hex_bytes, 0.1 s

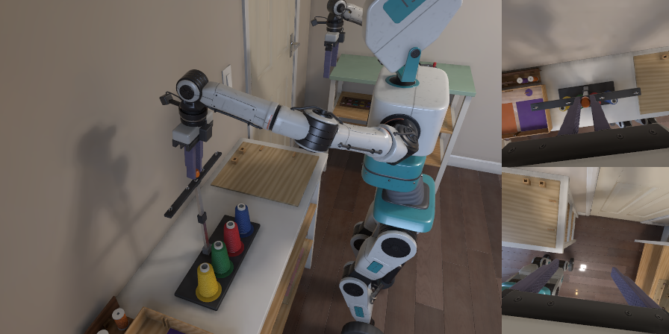R 329 600 1499, 0 100 0, 39 0 92, 128. L -177 590 775, -12 99 5, 37 0 93, 23. Base. Camera 947, -2 60 80, 100 3 0

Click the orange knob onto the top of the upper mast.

8008008008008008000007FB7FD840800800800FFF800800800
